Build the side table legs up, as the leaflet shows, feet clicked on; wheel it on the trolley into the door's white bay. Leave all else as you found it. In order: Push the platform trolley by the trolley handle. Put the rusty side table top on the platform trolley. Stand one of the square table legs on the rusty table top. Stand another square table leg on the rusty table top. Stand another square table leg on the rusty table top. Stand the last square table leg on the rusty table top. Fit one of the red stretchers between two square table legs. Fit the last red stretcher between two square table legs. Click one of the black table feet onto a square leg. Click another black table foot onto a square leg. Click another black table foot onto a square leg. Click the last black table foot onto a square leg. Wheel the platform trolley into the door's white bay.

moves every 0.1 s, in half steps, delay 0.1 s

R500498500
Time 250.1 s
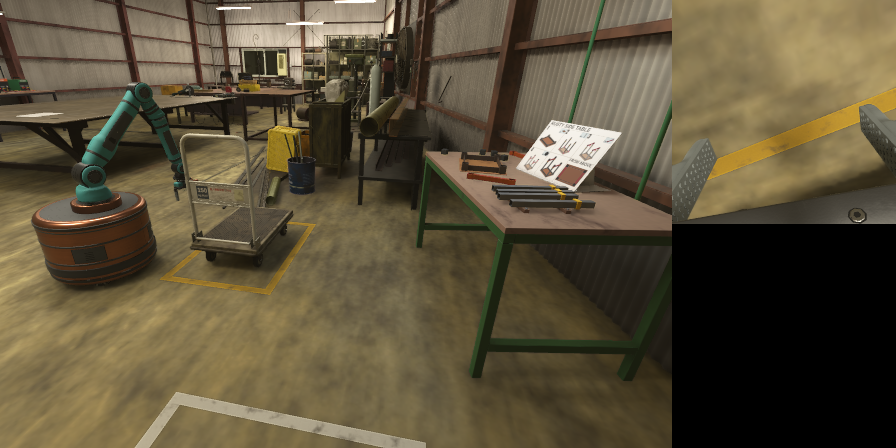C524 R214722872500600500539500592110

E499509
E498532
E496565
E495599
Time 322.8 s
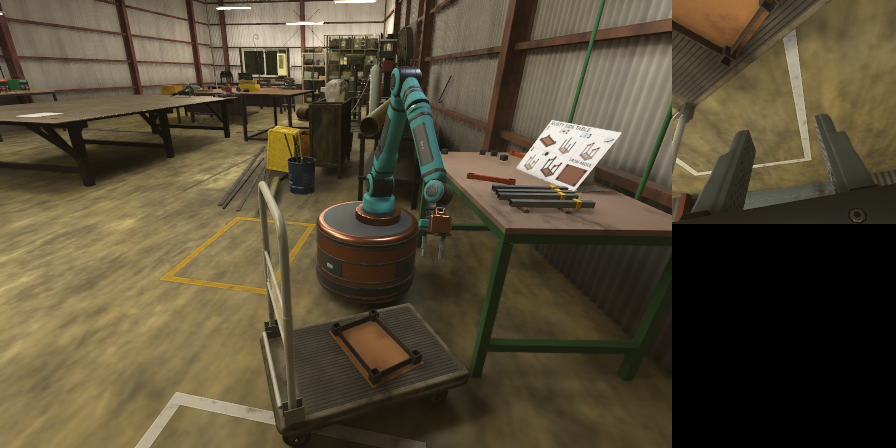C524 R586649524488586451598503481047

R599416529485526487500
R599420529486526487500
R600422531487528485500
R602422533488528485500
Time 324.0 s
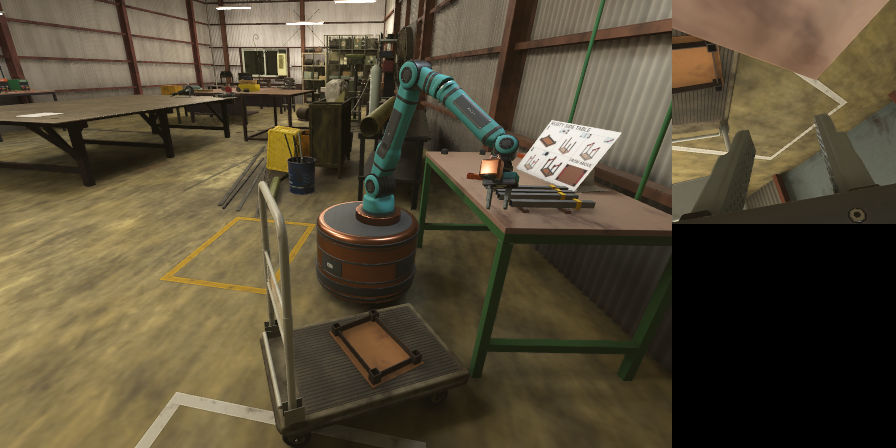C524 R644609542476579444571475434047

R613458546510536490500
R616466548513538490500
R617472550515538489500
R616484552518538490500
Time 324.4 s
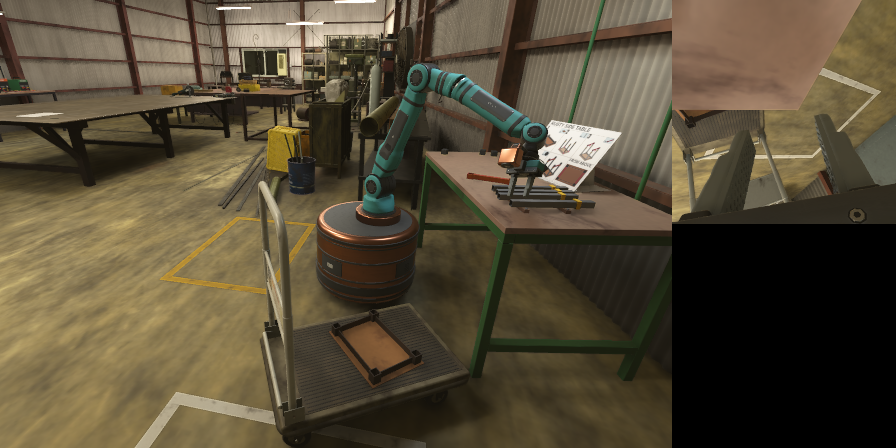C524 R668601552469584457549475416047

R615492553519538490500
R612500553521540492500
R609506551524540494500
R606516550525538493500
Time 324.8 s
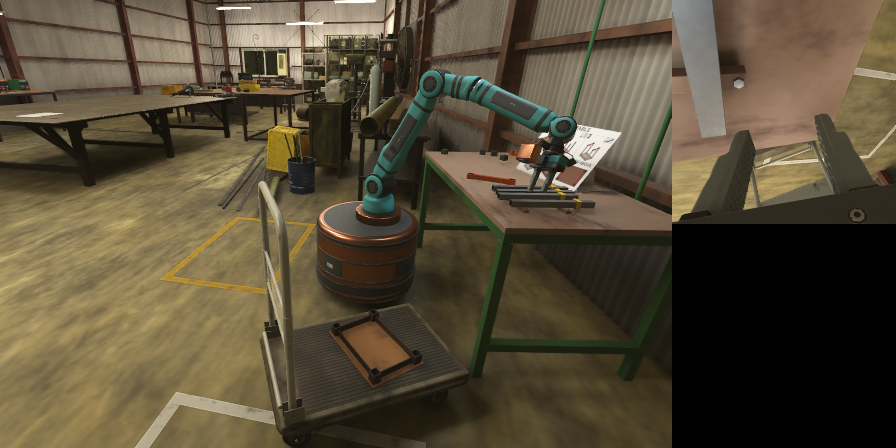C524 R689600561465590475525484405047

R602520549524536493500
R586520542521532493500
R565518533517524496500
R537512518510514496500
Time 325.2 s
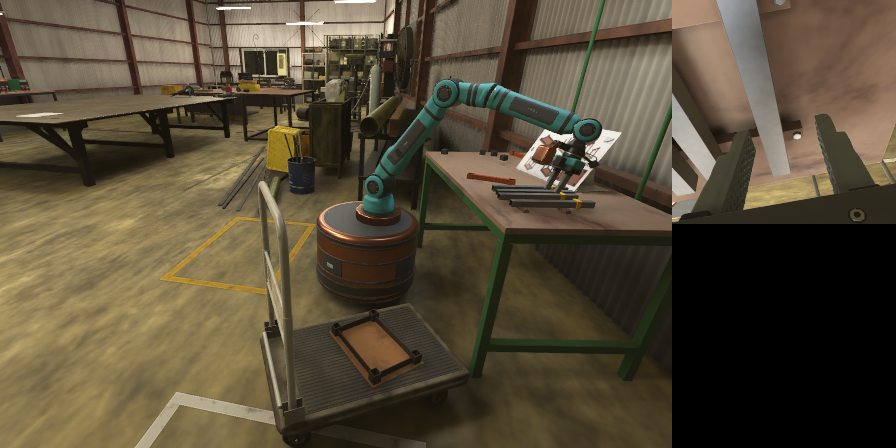C524 R707603570465594496503497400047

hold
hold
hold
R498522502
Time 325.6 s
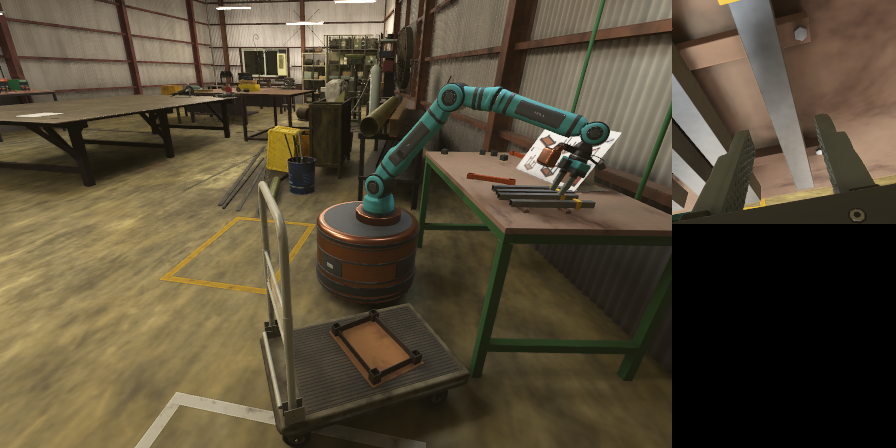C524 R711605571466594500498500400047

R500544502
R500554502
R500544502
R498532502
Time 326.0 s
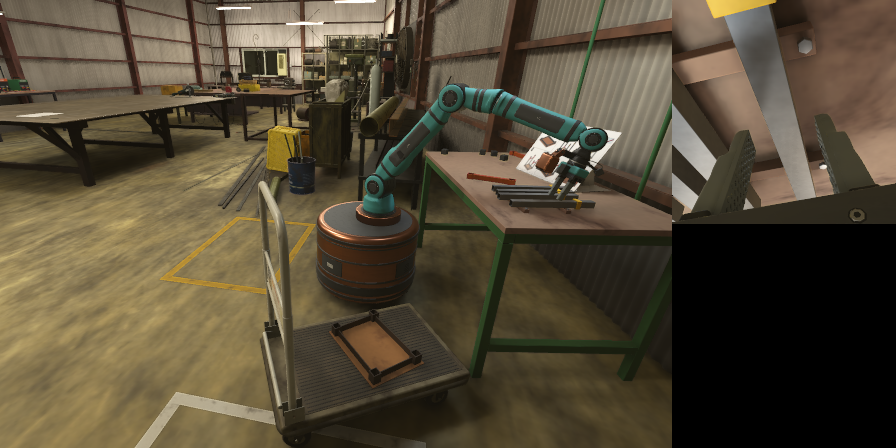C524 R711611571466594500498500400047

R498526502
R498526502
R498522502
R498514502
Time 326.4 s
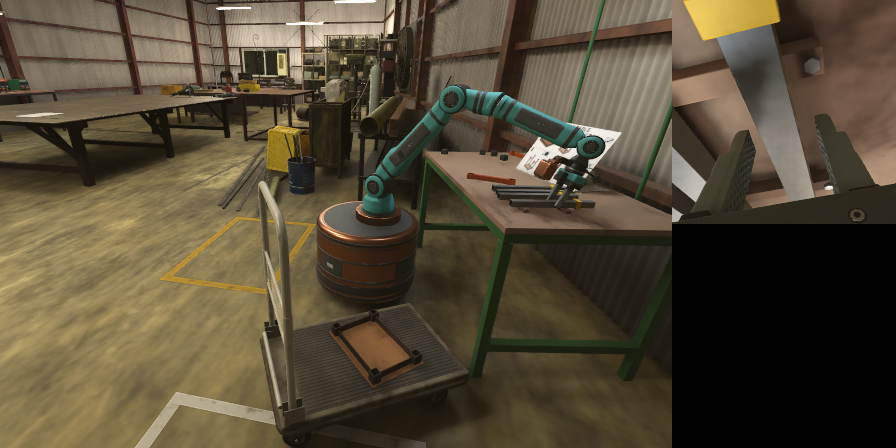C524 R711617571466594500498500400047

hold
hold
hold
R500496502500500500460
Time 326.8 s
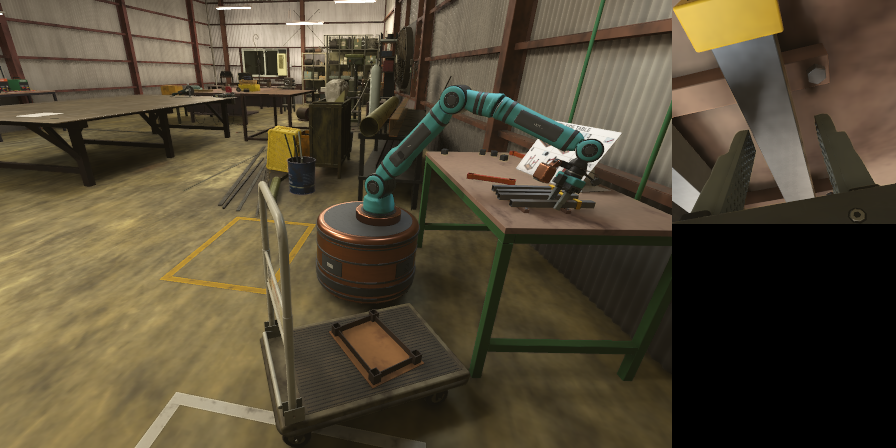C524 R711620571466594500499500400047

R500496502500500500460
R498496502500500500466
R498496500
hold
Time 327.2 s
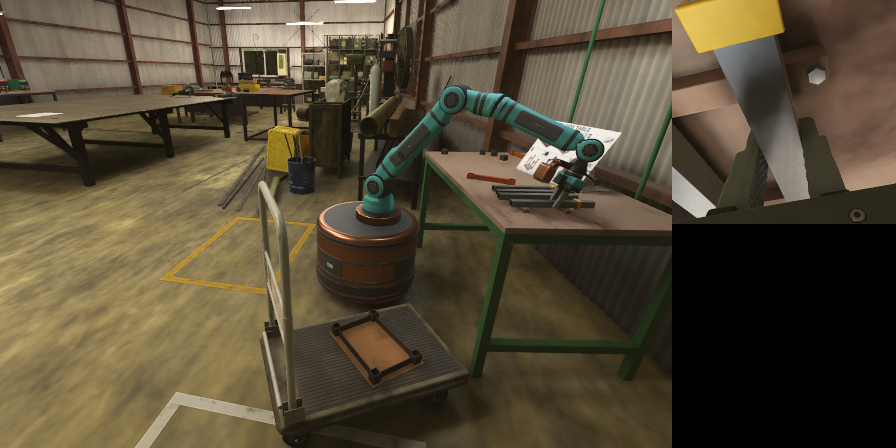C524 R711620571466594500499500400025

hold
R498484502
R498460502
R498436502
R498426502
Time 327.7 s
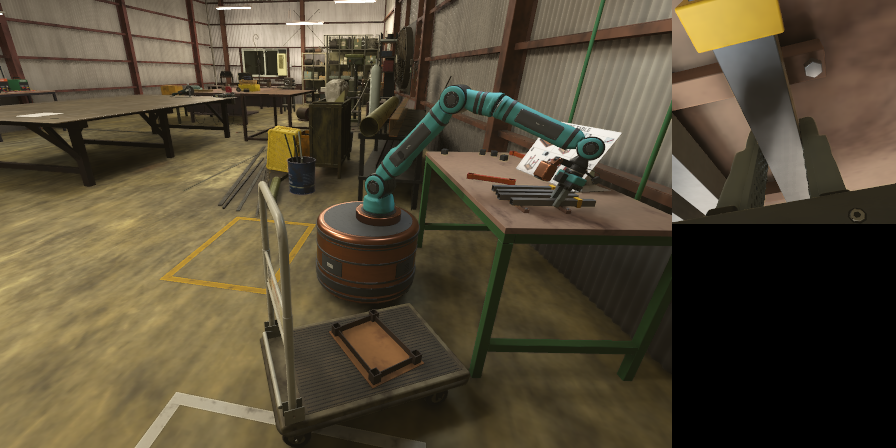C524 R711614571466594500498500400025

R500438502
R500460502
hold
hold
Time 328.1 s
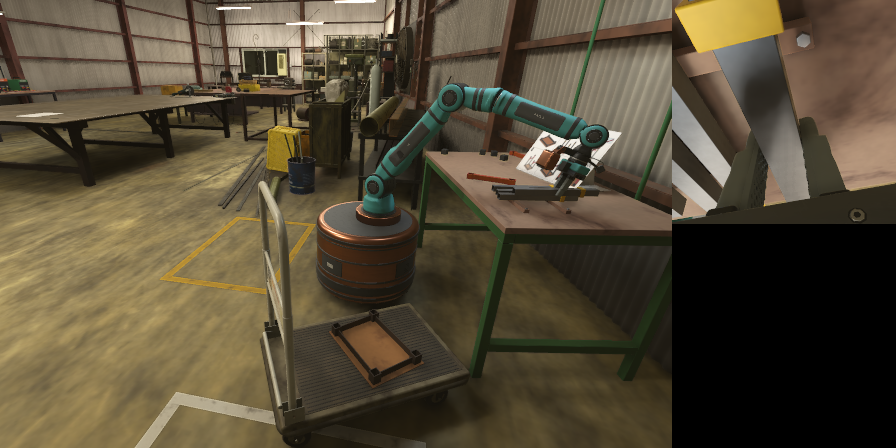C524 R711607571466594500499500400025

hold
R472488486494500494500
R442482471486500486500
R411474455480498478500
R397470449476498474500
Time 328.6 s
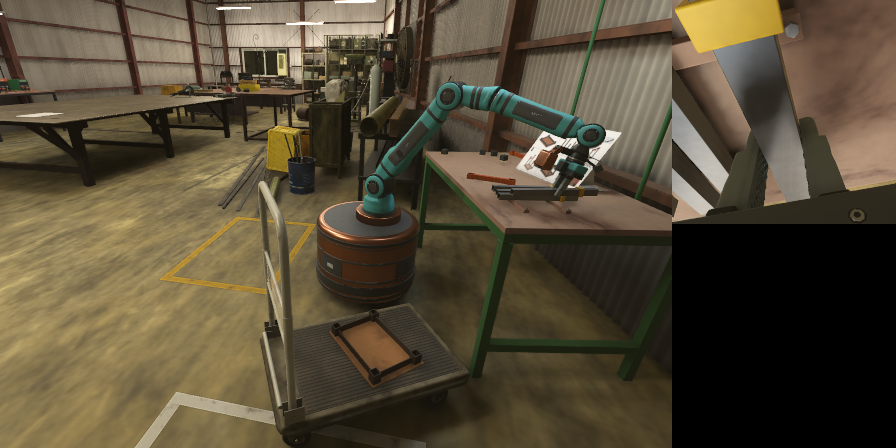C524 R707606569469595497499497400025

R391470445474498472500
R387472443474500472500
R387478442476500470500
R387484440477502470500
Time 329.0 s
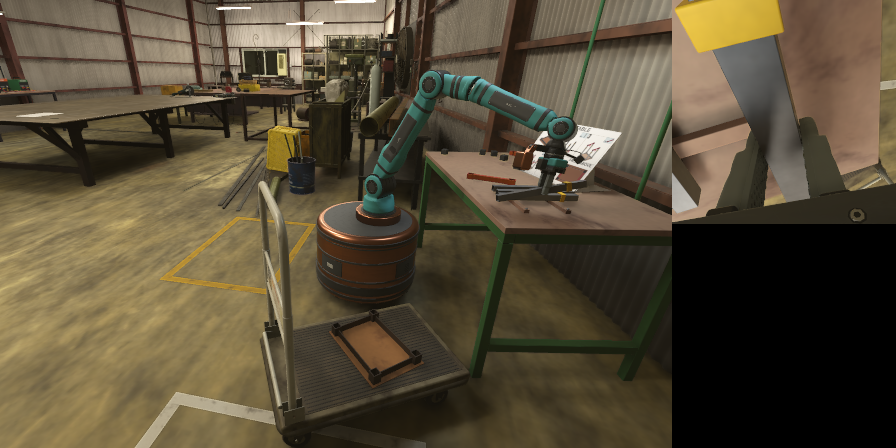C524 R688602559486597482498482402025

R386492441477502469500
R387498441479504469500
R388508441480506467500
R391516441483508467500
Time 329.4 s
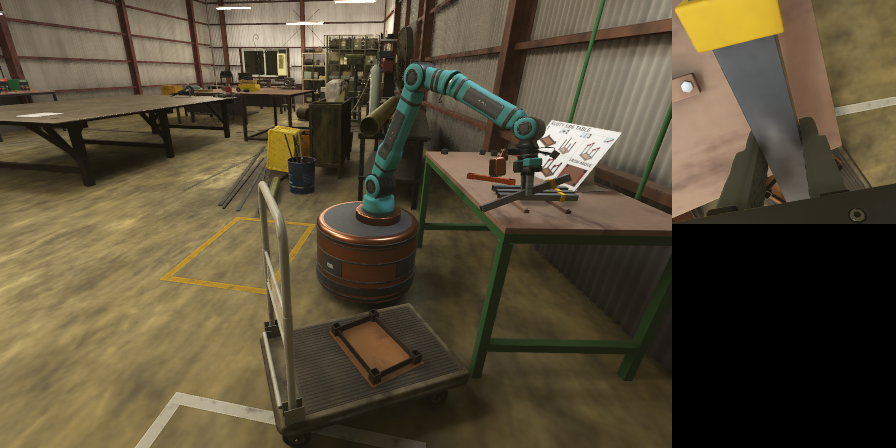C524 R665602546508594468491468406025

R391528442486508467500
R393534443487510467500
R395542443490512467500
R396548444491514469500
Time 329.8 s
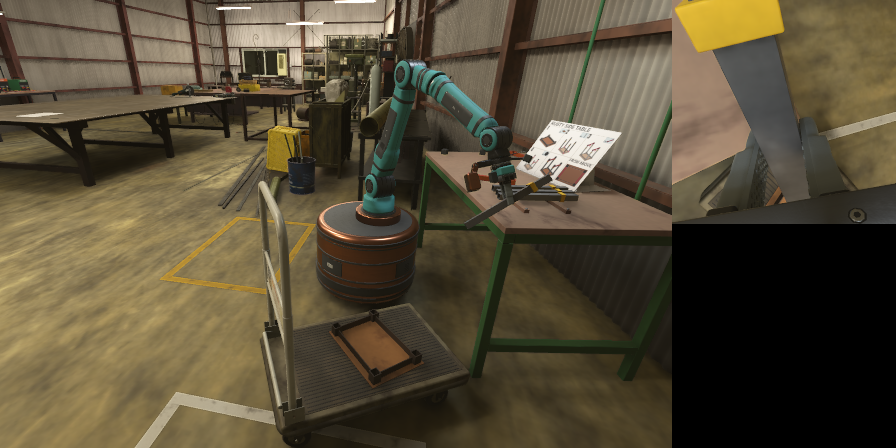C524 R646608536526588459479464409025

R397552446495516472500
R399556447497516476500
R400558448497516478500
R401560449498518477500
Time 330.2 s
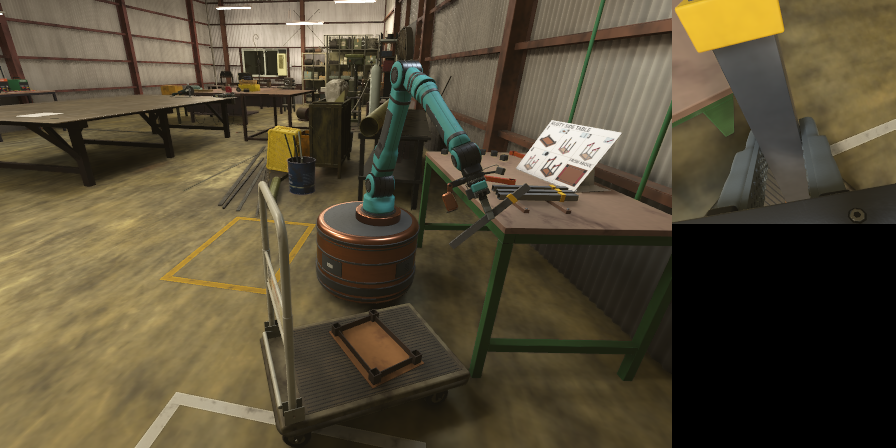C524 R630617527536581454466466412025

R400562450499518478500
R401560450499518480500
R401564451499516480500
R403564452500516479500
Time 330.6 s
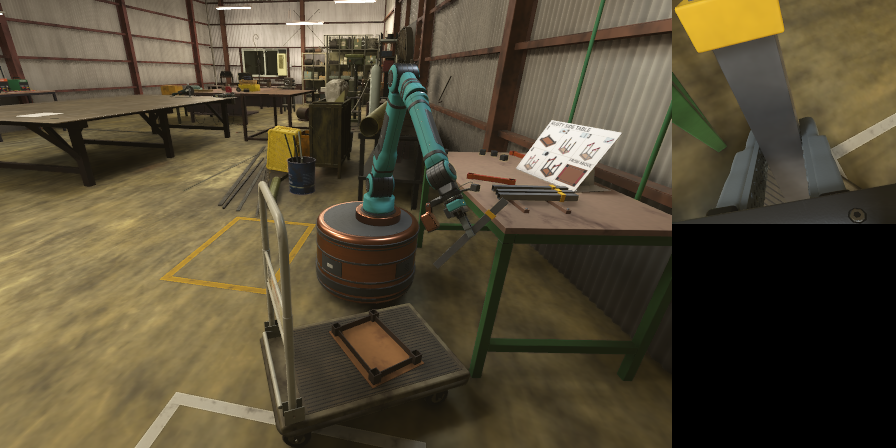C524 R612629517542576450452471417025

R402566452499516479500
R404564453499516481500
R403566454499516481500
R403566455498516481500
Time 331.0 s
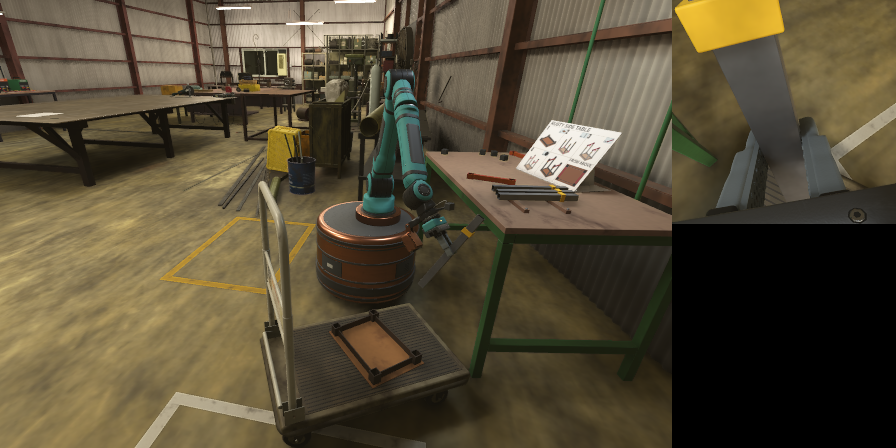C524 R594642507546570445441478422025

R402568455496516480500
R403568457494516481500
R403568456494516481500
R403570457493518481500
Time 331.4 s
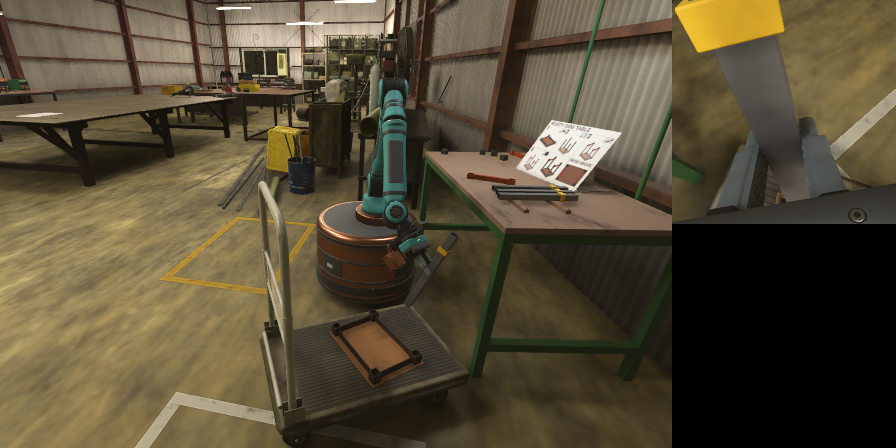C524 R575657498549562438430486430025

R405570457491518480500
R405572459491518481500
R405572458489518480500
R407572456488518477500
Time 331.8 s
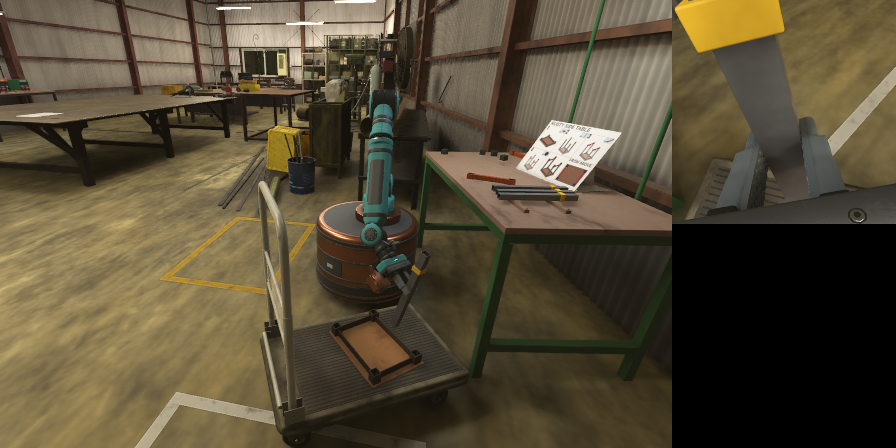C524 R557670490549552430422491439025

R410576460487518478500
R415580461485516480500
R431584471487514484500
R449584480489510488500
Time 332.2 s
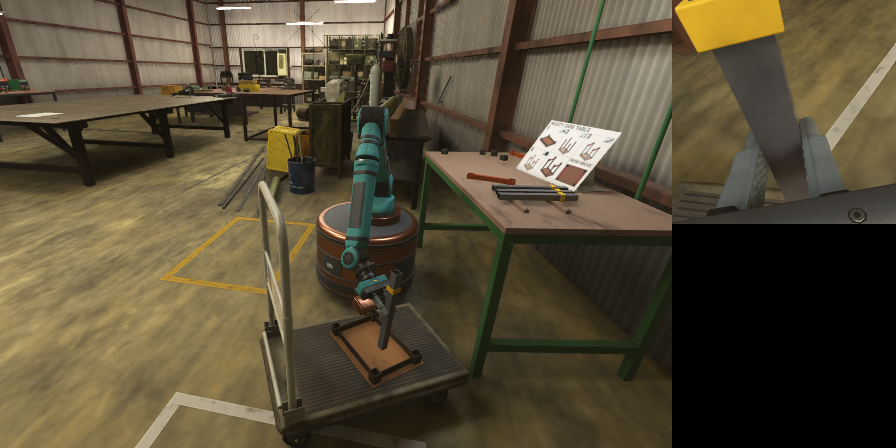C524 R541685482547539421415498448025

R475574492495506492500
R490558497
R500532500
hold
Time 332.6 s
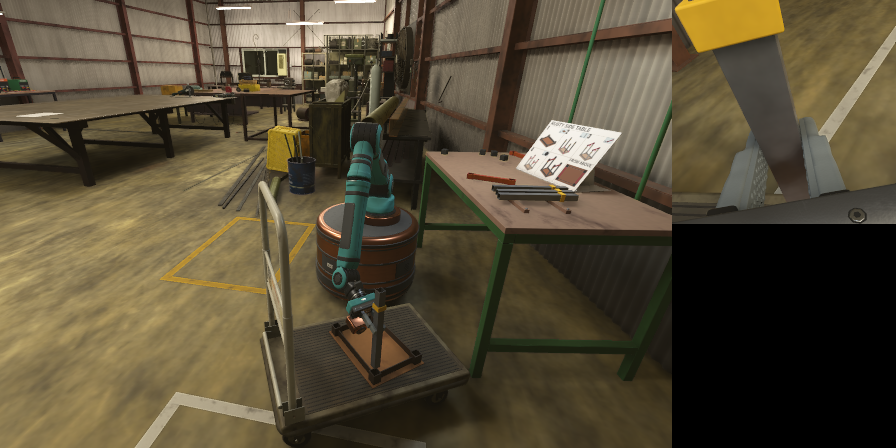C524 R536698480546534418413500451025

hold
hold
hold
hold
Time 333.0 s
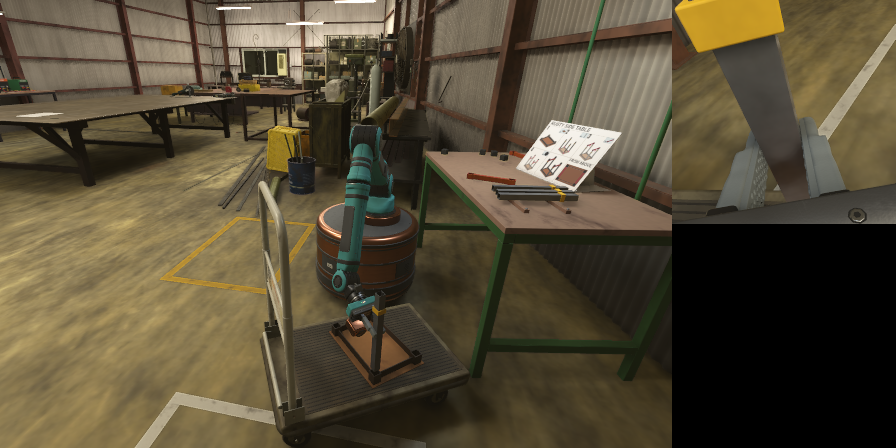C524 R536700480546535418413500451025

hold
R502496501
R503496502
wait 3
R500504500
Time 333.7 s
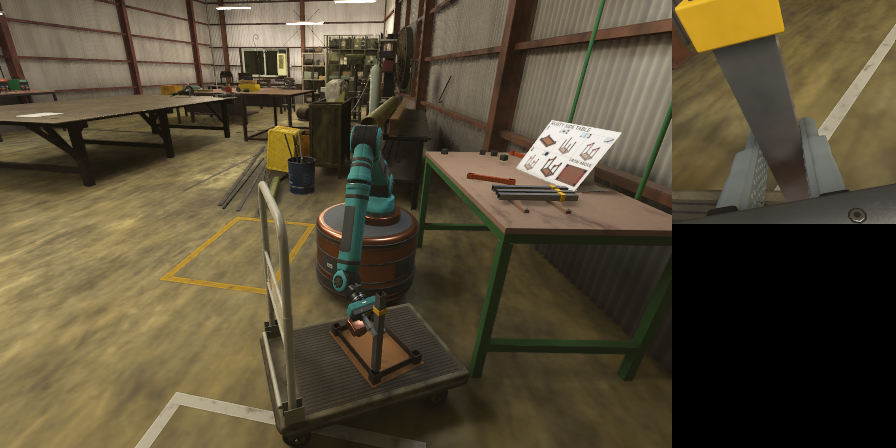C524 R536700480546535418413500451025

R499512502
R499516502
R499514502
R499514502
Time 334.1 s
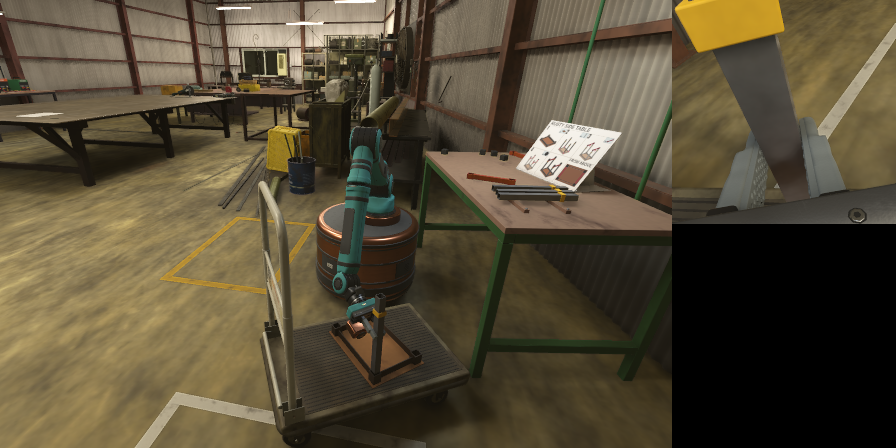C524 R536703480546535418413500451025

R501514503
R502512501
R502510501
hold
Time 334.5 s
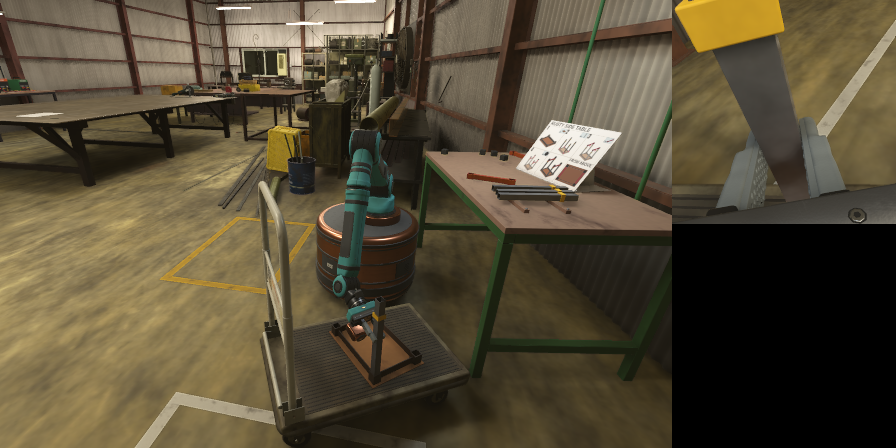C524 R536706480546535418413500451025

hold
hold
R500512500
R500528500
R500538500
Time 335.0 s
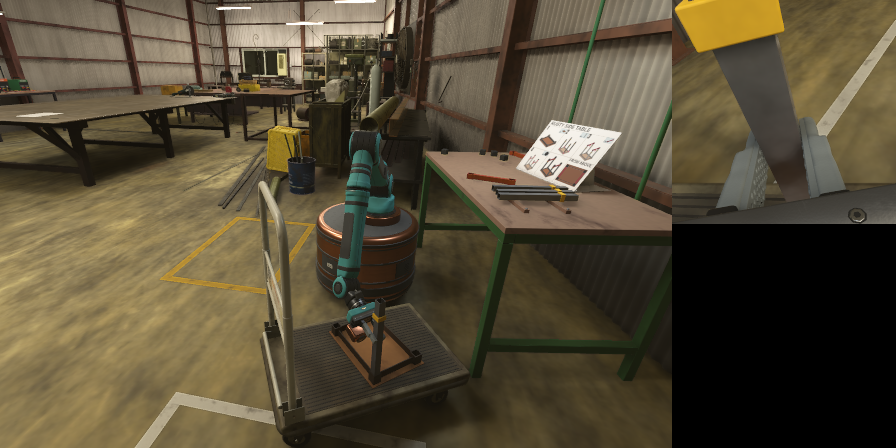C524 R536707480546535418413500451025

R500532500
R500524500
R503522499501502503500
R503520499
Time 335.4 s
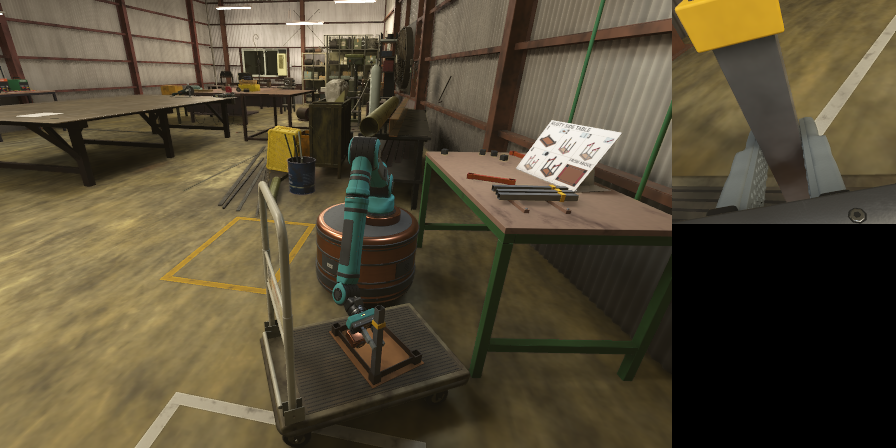C524 R536714480546535418413500451025

R503526499503500502500
R501528498
hold
hold
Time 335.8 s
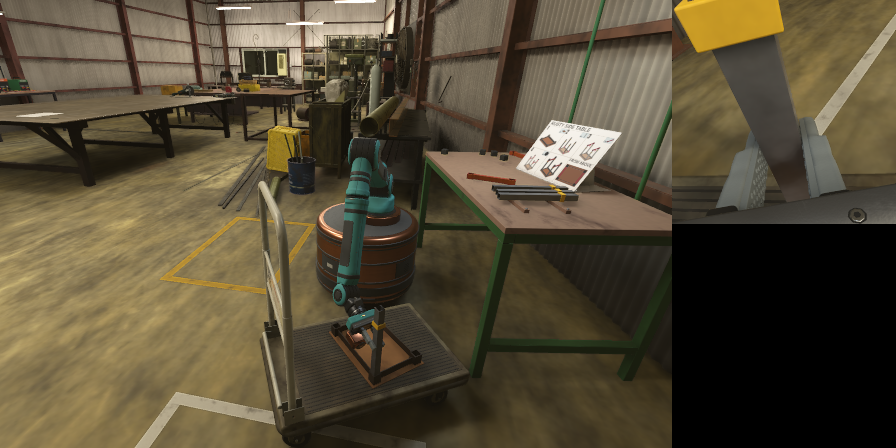C524 R536714480546534418413500451025

hold
R504518500503500502500
R503508502502500501500
R503500502500500500500
R501494503498500499500
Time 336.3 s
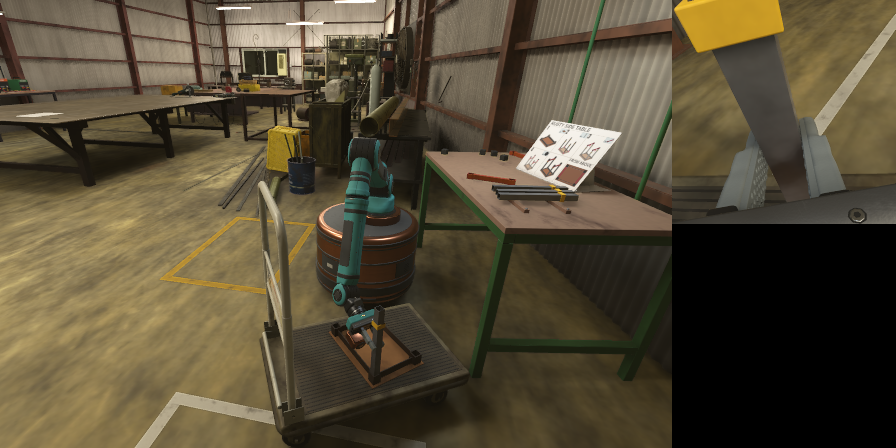C524 R536714480546534418413500451025

R501492503
hold
hold
R502496501500500500530
hold
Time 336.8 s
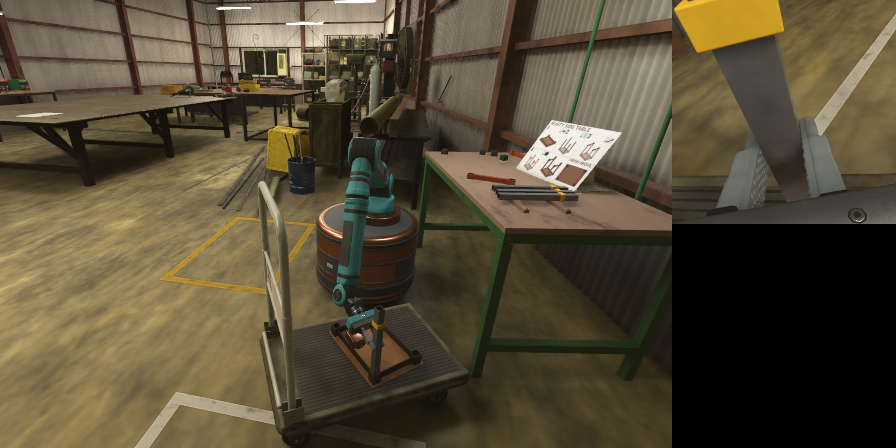C524 R536714480546534418413500451025

R501498503
R499498506
R488492521
R478482540500500500483
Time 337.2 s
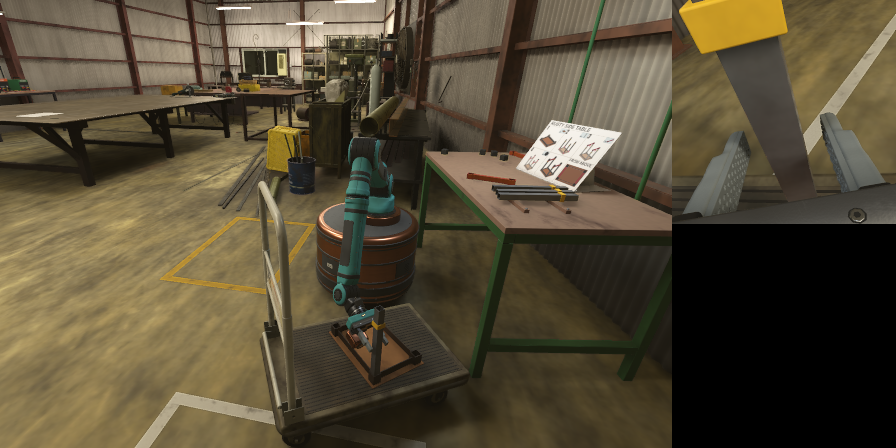C524 R536714480546534418413500451055

R466470561
R465462575
R490444579504494505500
R527432575510488510500
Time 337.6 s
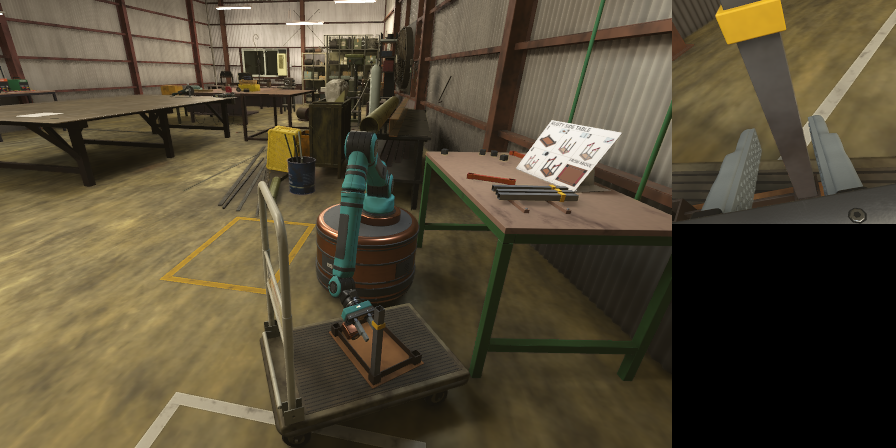C524 R530709492546535418413500451038

R560420564515484513500
R578418556517482515500
R587416550515482514500
R590416548514482514500
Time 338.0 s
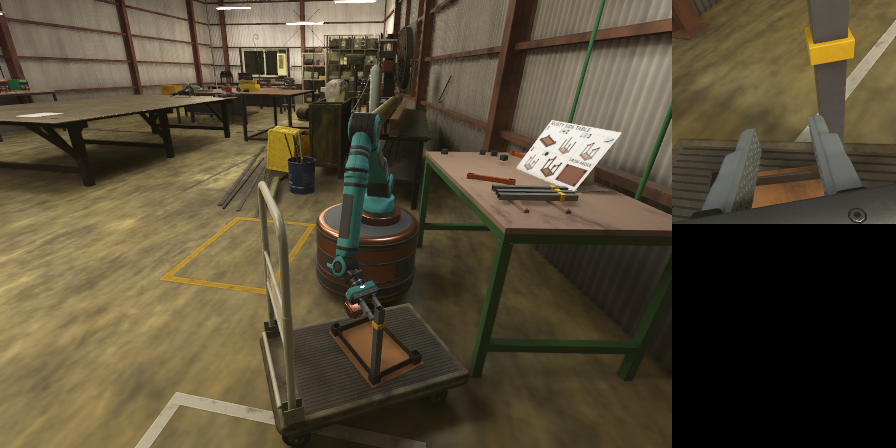C524 R541695503550545426418498443038

R591416548512482514500
R590416547512482511500
R591416547510482510500
R590418545508484509500
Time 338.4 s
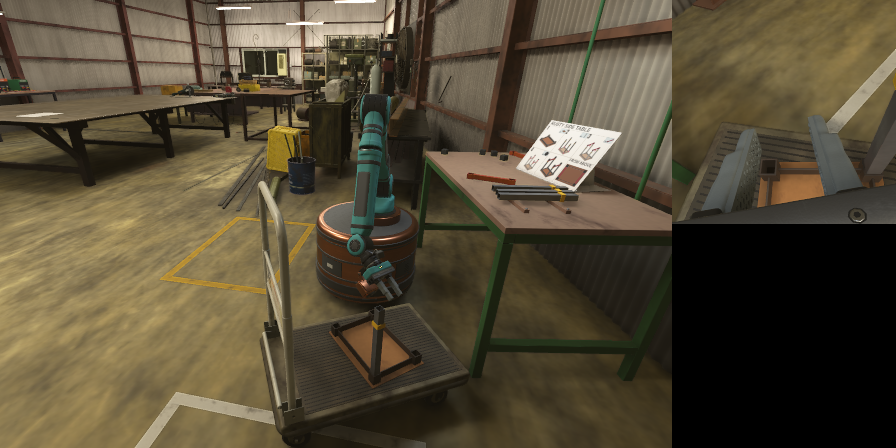C524 R557680512553555435424496435038

R592418544506484511500
R589418545505484510500
R588416544506484508500
R588418545506484509500
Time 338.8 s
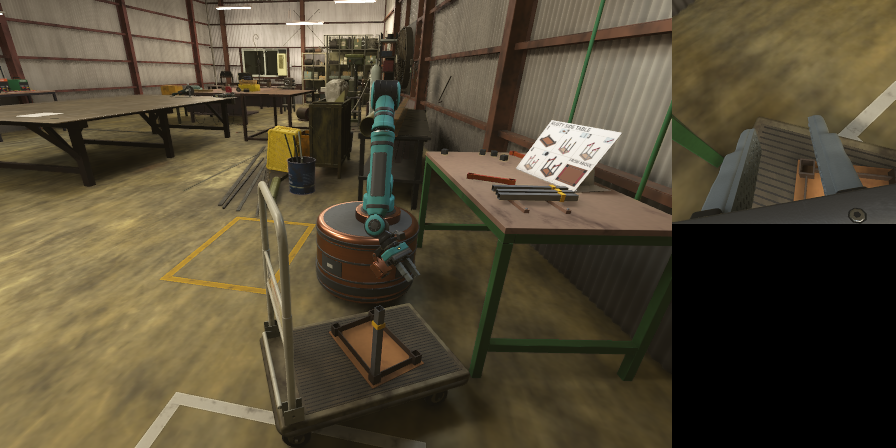C524 R573666520555561443431494427038

R590418545505484509500
R591418546502484509500
R590418545502484509500
R588420547502484509500
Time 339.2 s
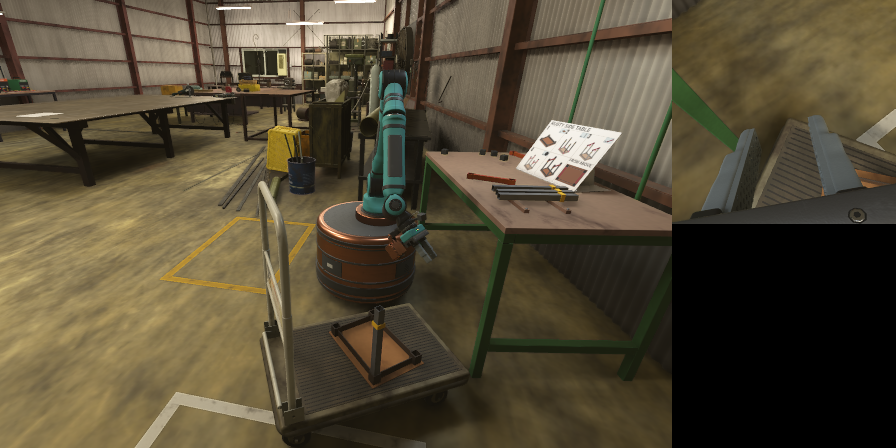C524 R588653527556565449438493422038

R588420547503484510500
R588420545503484510500
R589420546502486511500
R588422546502486511500
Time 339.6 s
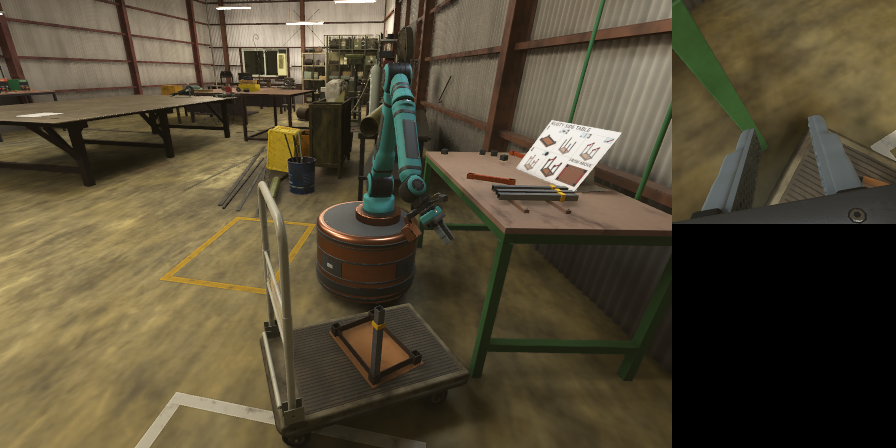C524 R607637537556571457448490415038

R590422549502486511500
R592426548503484512500
R593430550503484514500
R592432550504484516500
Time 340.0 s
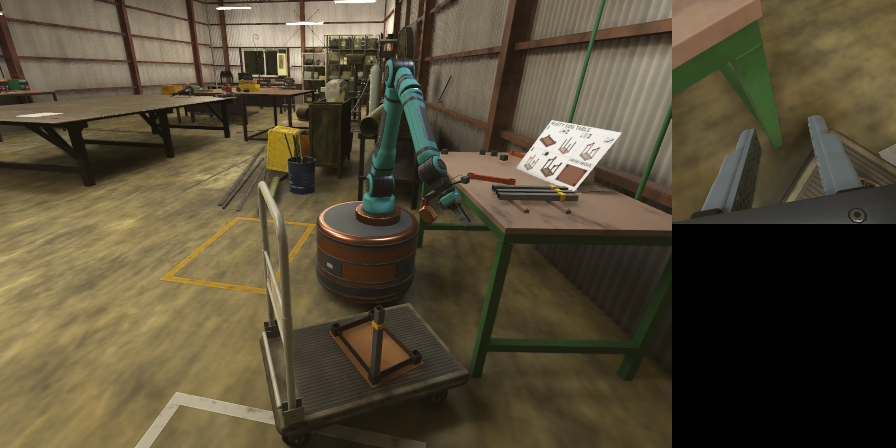C524 R622625544554575462455487412038

R595434551503484516500
R597438551504484518500
R599444553506486519500
R599450555506486523500
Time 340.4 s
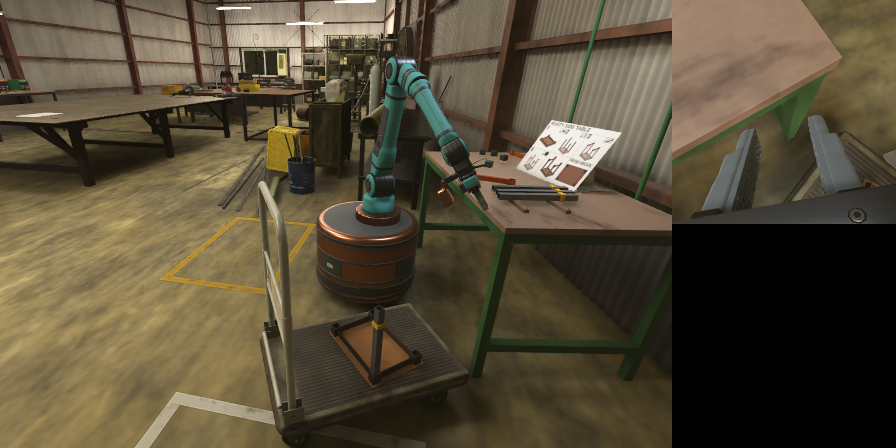C524 R639613553549581468466485407038

R601456554509486527500
R603460554509484529500
R602468555510486530500
R602474555512486534500
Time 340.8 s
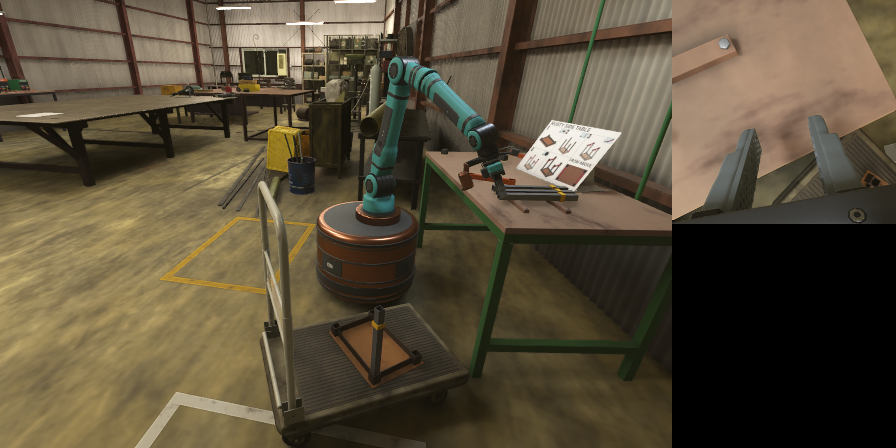C524 R661604564535591478478485404038

R600480557512488536500
R599484555511490539500
R596490556512492541500
R592496555513492541500
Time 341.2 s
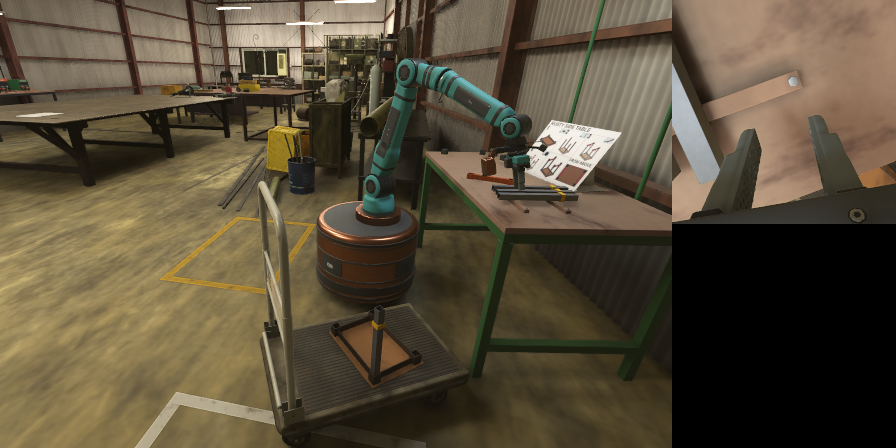C524 R680601574513598486488488401038

R587502555515494541500
R583506553514494541500
R582508554513494541500
R577512551513494539500
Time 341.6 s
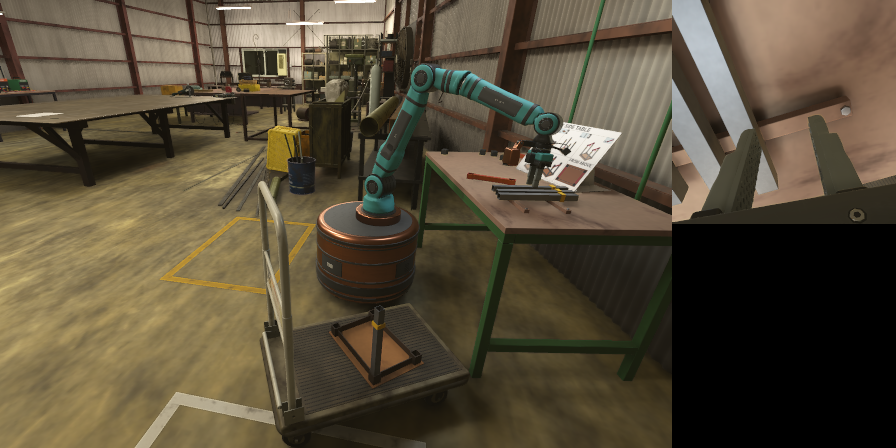C524 R696602584487599495494494400038

R564512545512496533500
R547510534509498526500
R527504521504498514500
hold
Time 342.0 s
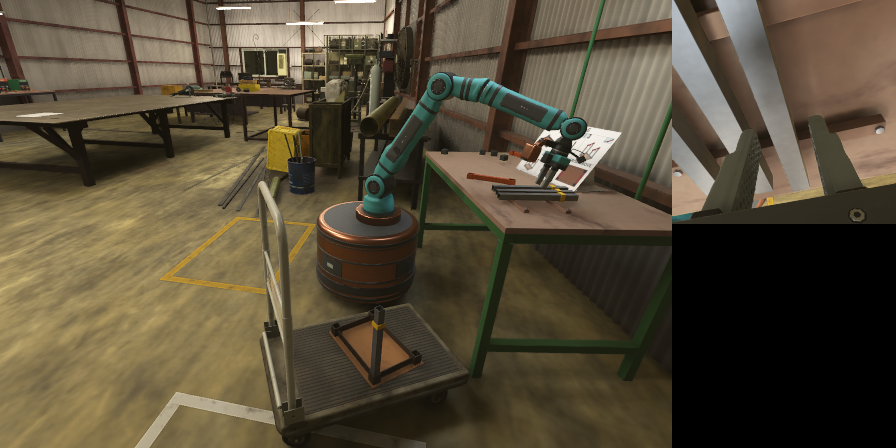C524 R708604591467594500497499400038

hold
hold
hold
hold
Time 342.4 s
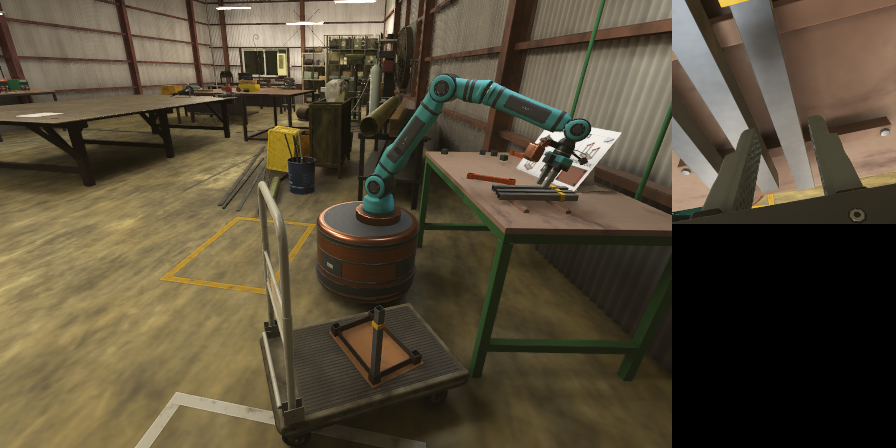C524 R708605592466594500498500400038

hold
hold
R496498502
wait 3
R498520502
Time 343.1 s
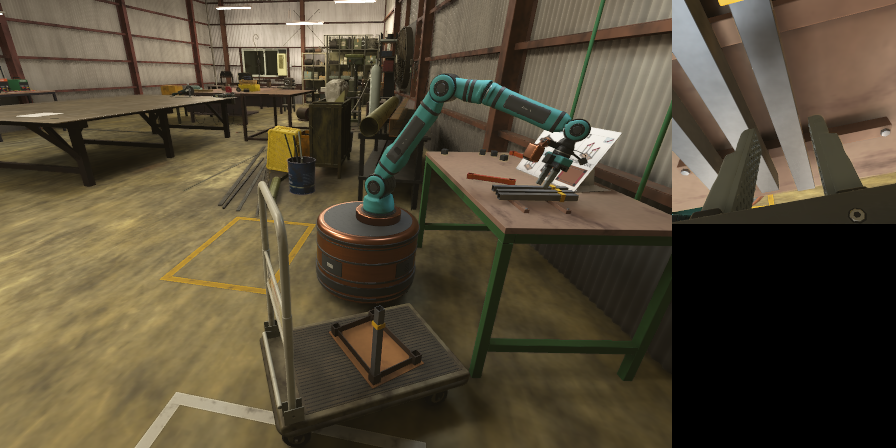C524 R708605592466594500498500400038

R498542502
R498554502
R500546502
R498534502
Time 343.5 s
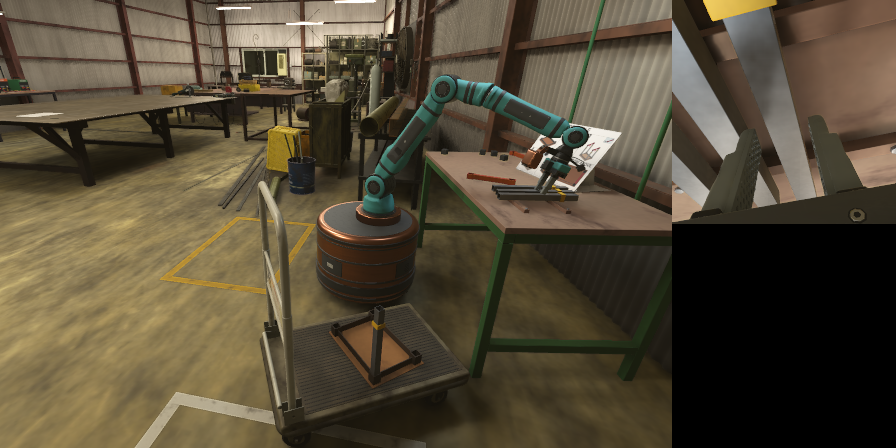C524 R708613592466594500498500400038

R498526502
R498522500
R500520500
R498514502
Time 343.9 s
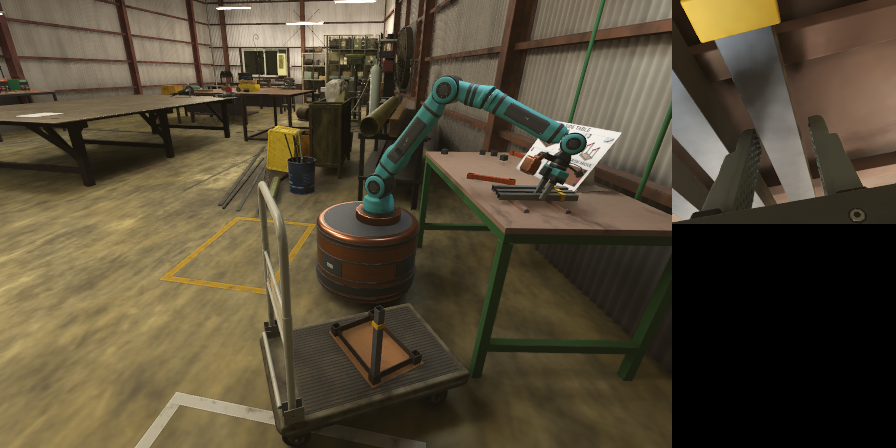C524 R708619592466594500498500400038

hold
R498498502
hold
R500498502500500500462
R498498502
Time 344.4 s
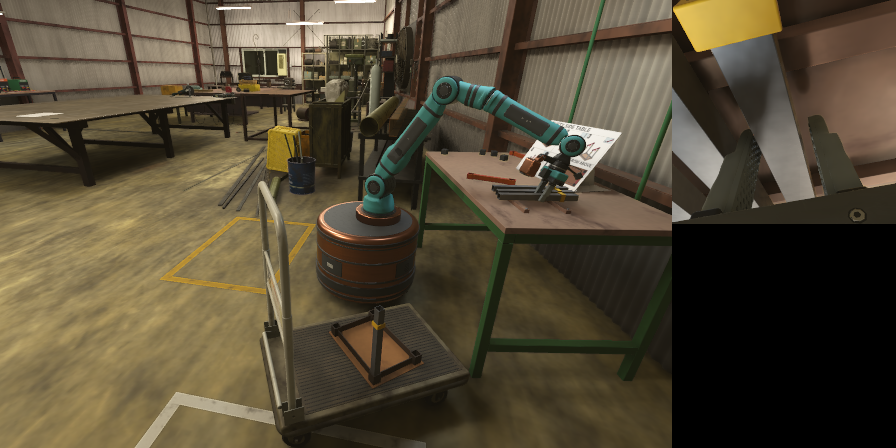C524 R708620592466594500498500400038

hold
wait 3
R498484502
R498460502
R498436502
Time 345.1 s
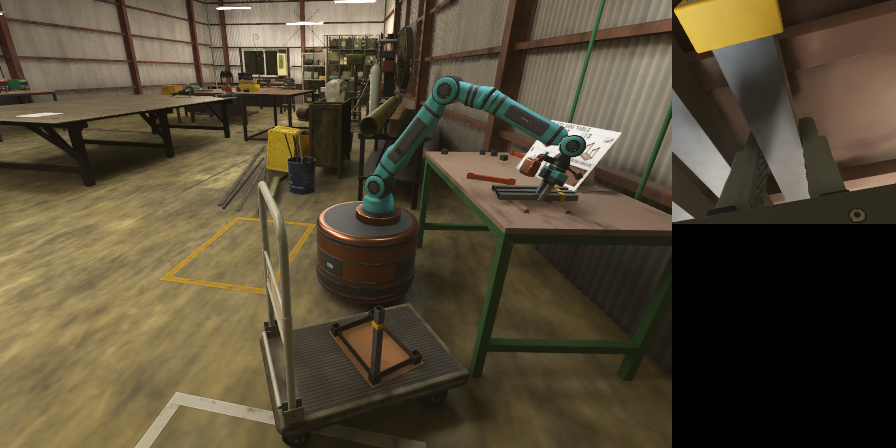C524 R708619592466594501498500400025

R498426502
R500436500
R500462500
hold
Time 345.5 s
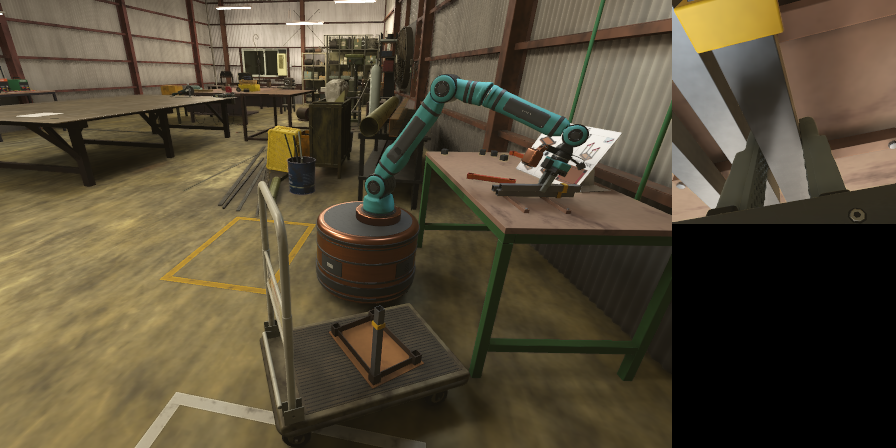C524 R708608592466594500498500400025

hold
hold
hold
R474488489494498492500
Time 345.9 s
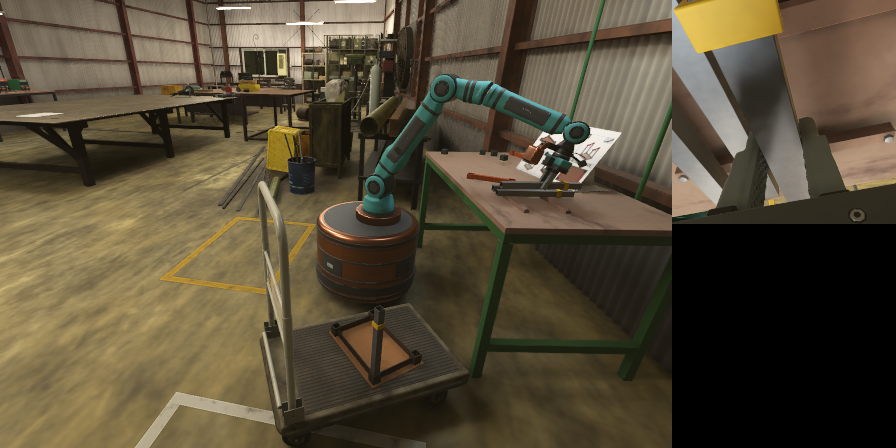C524 R708607592466594500498500400025

R445480473488498484500
R415470455480498474500
R403466447476498468500
R397466443476498466500
